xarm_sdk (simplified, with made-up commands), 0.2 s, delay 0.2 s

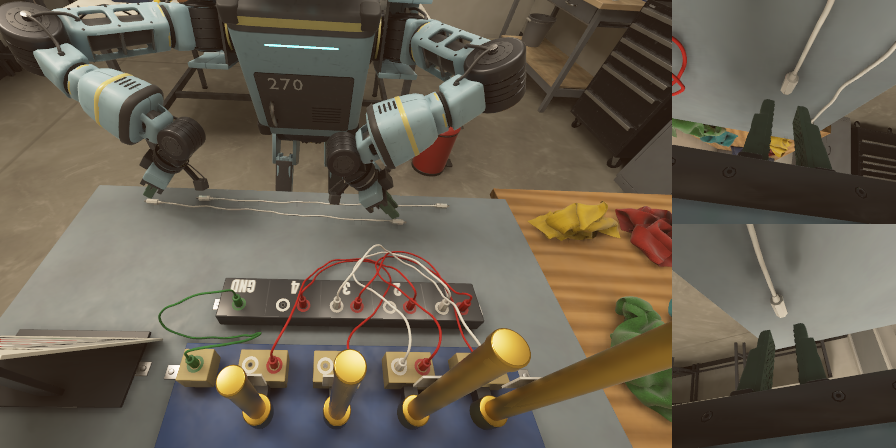R 375 -365 57, -5 -64 -77, 100 -7 -1, 20. L 411 237 56, 0 65 -76, -100 1 0, 20. Base. Camera 919 74 593, -64 3 -76, -1 100 5
right.set_servo_cartesian([375.4, -364.7, 56.6, -179.5, 39.6, 86.5])
right.set_gripper_position(157)
left.set_servo_cartesian([410.9, 237.2, 55.9, 179.9, 40.5, -90.6])
left.set_gripper_position(157)
base.move(0.0, 0.0, 0.0)

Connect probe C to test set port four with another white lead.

right.set_servo_cartesian([373.4, -376.6, 33.5, -179.5, 39.6, 87.0])
left.set_servo_cartesian([408.9, 248.0, 33.1, 179.9, 40.4, -91.9])
